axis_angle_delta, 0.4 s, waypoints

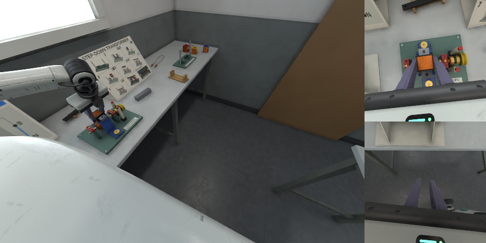R 329 -371 223, -8 -48 -87, -98 20 -2, 24. L 330 568 131, 2 43 -90, 100 -3 0, 44. Base. Head 25 50. Camera 140 33 550, 58 27 -77, 42 -91 0

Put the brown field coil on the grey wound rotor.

right position: 0.0 0.0 0.0
left position: 0.0 0.0 -0.9; rotation: 0.86 -0.51 0.01 0.1; gripper: 2.5
